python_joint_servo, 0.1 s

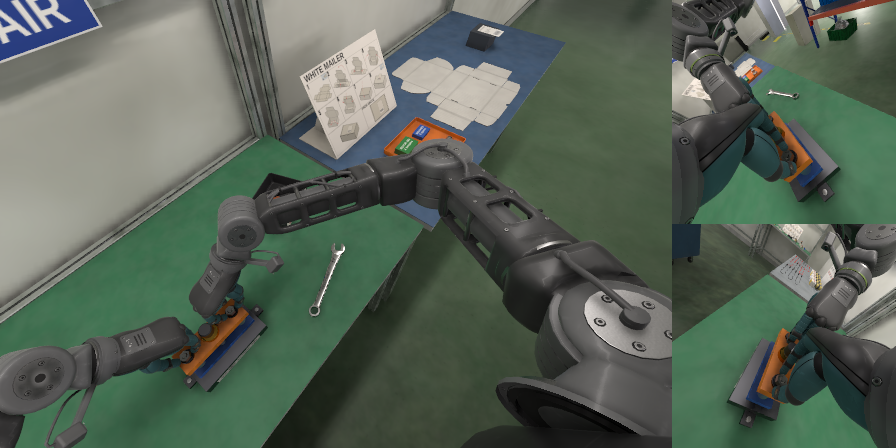R joints 68 42 -80 102 92 -56 -33, 485 -54 116, 1 0 -100, 8 100 0, 11, tips 15 28 125, 16 64 125, 7 44 65, -10 42 57. L joints 84 39 -98 96 113 -53 -54, 485 54 117, 1 1 -100, 17 99 1, 11, tips 16 -28 125, 15 -64 126, 7 -43 69, -10 -41 61. Torso joints 399. Base. Camera 204 -55 701, 35 -43 -83, -78 -63 0
right.servo_j([1.189, 0.741, -1.402, 1.788, 1.604, -0.971, -0.574])
right.gripper.move(0.011)
right.move_thumb(0.015, 0.028, 0.125)
right.move_index(0.016, 0.064, 0.125)
right.move_middle(0.007, 0.044, 0.065)
right.move_ring(-0.010, 0.042, 0.057)
left.servo_j([1.457, 0.680, -1.716, 1.677, 1.972, -0.923, -0.950])
left.gripper.move(0.011)
left.move_thumb(0.016, -0.028, 0.125)
left.move_index(0.015, -0.064, 0.126)
left.move_middle(0.007, -0.043, 0.069)
left.move_ring(-0.010, -0.041, 0.061)
torso.move(0.399)
base.move(0.000, 0.000, 0.000)

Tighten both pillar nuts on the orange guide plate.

right.servo_j([1.190, 0.665, -1.372, 1.657, 1.779, -1.136, -0.958])
right.move_middle(0.007, 0.044, 0.066)
right.move_ring(-0.010, 0.042, 0.058)
left.servo_j([1.548, 0.736, -1.838, 1.811, 1.796, -0.703, -0.524])
left.gripper.move(0.010)
left.move_middle(0.006, -0.043, 0.070)
left.move_ring(-0.010, -0.041, 0.064)
